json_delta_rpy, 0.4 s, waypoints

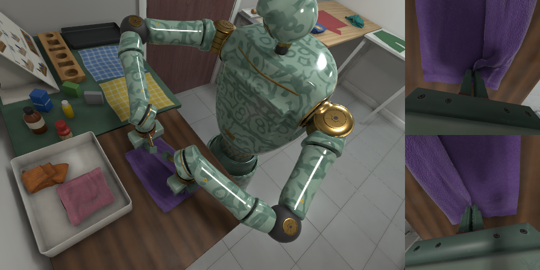R 473 -125 18, -13 -2 -99, 99 -3 -13, 4. L 459 81 20, -9 -1 -100, -100 1 9, 7. Base. Camera 714 263 716, -51 -37 -78, -76 62 21

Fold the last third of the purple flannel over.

{"right": {"position": {"x": -5.2, "y": -5.1, "z": 17.2}, "rotation": {"roll": 0.0, "pitch": 4.3, "yaw": 0.0}}, "left": {"position": {"x": -3.5, "y": 6.0, "z": 17.7}, "rotation": {"roll": 0.0, "pitch": 4.1, "yaw": 0.0}, "grip": 0.01}, "base": {"forward": 0.0, "left": -0.1, "turn_left": 0.0}}
